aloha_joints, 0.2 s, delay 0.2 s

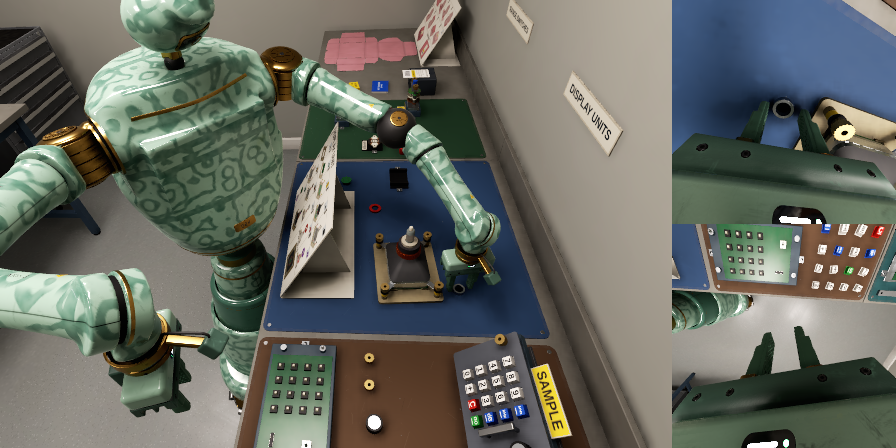R joints 108 47 -96 84 -120 117 116, 517 -299 312, 0 0 -100, 88 -47 0, 30. L joints 80 26 -110 38 124 -76 -2, 587 327 27, 0 0 -100, -57 -82 0, 42. Torso joints 418. Base. Camera 837 -256 848, -55 44 -71, 66 75 -5
[1.388, 0.447, -1.914, 0.660, 2.168, -1.323, -0.029, 0.38, 1.882, 0.818, -1.680, 1.472, -2.095, 2.038, 2.032, 0.27, 0.418, 0.000, 0.000, 0.000]

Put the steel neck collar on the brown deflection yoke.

[1.351, 0.413, -1.896, 0.582, 2.169, -1.312, -0.074, 0.38, 1.882, 0.818, -1.680, 1.472, -2.094, 2.038, 2.032, 0.27, 0.418, 0.000, 0.000, 0.000]
